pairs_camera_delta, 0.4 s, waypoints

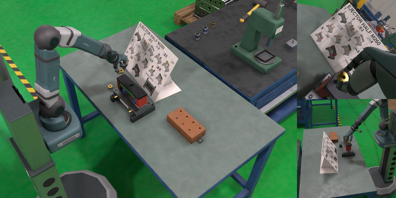R -149 -157 1818, 1 69 72, 66 -55 52, 13, tips 15 27 124, 15 66 125, 7 45 63. Base. Camera 1411, -1 -69 -72

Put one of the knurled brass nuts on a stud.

position x=+1 y=+7 z=+6 rotation rx=-0.2 ry=+0.0 rz=-0.1 grip=-13 thumb thumb_x=+1 thumb_y=+10 thumb_z=-2 index index_x=+1 index_y=-10 index_z=-2 middle middle_x=+0 middle_y=+0 middle_z=+0 | base forward=+0 left=+0 turn_left=+0.0
